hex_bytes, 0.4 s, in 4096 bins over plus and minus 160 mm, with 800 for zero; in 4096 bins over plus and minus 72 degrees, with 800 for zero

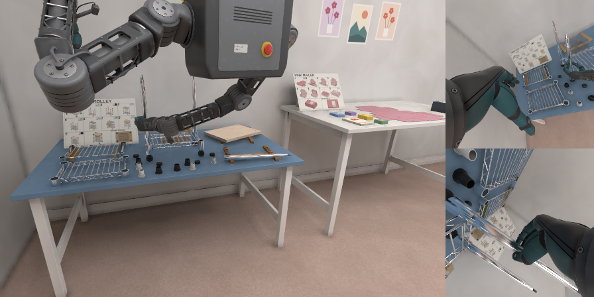R -381 313 1226, -28 0 96, -96 8 -28, 16, tips 15 30 124, 21 62 125, 4 61 125, -12 60 121. L -502 29 913, 0 100 0, 54 0 -84, 96, tips 15 12 123, 21 -106 124, 4 -106 125, -13 -107 122. Base. Camera 529, 1 34 94, 100 -2 0

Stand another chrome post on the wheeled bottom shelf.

80D801800800800800A1981471C8058018BB8037FE8BA8037FF8A9800800800800800800800000800800800800800800800800800800800800800800800
